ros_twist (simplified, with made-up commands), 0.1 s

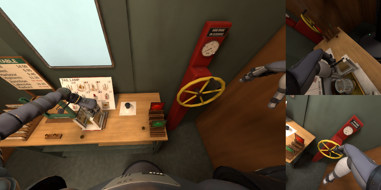R 330 -400 532, 0 0 -100, 100 0 0, 96, tips 15 -12 123, 21 106 124, 4 106 125, -13 107 122, -28 104 102. L 492 327 163, 0 -2 -100, 2 100 -2, 0, tips 15 -41 124, 23 -55 125, 6 -55 125, -11 -42 56, -22 -42 51. Base. Camera 127 -4 770, 65 -3 -76, -5 -100 0

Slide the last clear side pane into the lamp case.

right_twist: {linear: {x: 0.000, y: 0.000, z: 0.000}, angular: {x: 0.00, y: 0.00, z: 0.00}}
right_gripper: {position: 0.096}
right_thumb: {thumb_x: 0.000, thumb_y: 0.000, thumb_z: 0.000}
right_index: {index_x: 0.000, index_y: 0.000, index_z: 0.000}
right_middle: {middle_x: 0.000, middle_y: 0.000, middle_z: 0.000}
right_ring: {ring_x: 0.000, ring_y: 0.000, ring_z: 0.000}
right_little: {little_x: 0.000, little_y: 0.000, little_z: 0.000}
left_twist: {linear: {x: 0.000, y: 0.000, z: 0.000}, angular: {x: 0.00, y: 0.00, z: 0.00}}
left_gripper: {position: 0.000}
left_thumb: {thumb_x: 0.000, thumb_y: 0.032, thumb_z: 0.006}
left_index: {index_x: 0.001, index_y: -0.021, index_z: 0.004}
left_middle: {middle_x: 0.001, middle_y: -0.021, middle_z: 0.006}
left_ring: {ring_x: 0.000, ring_y: 0.000, ring_z: 0.000}
left_little: {little_x: 0.000, little_y: 0.000, little_z: 0.000}
cmd_vel: {linear: {x: 0.000, y: 0.000}, angular: {z: 0.00}}
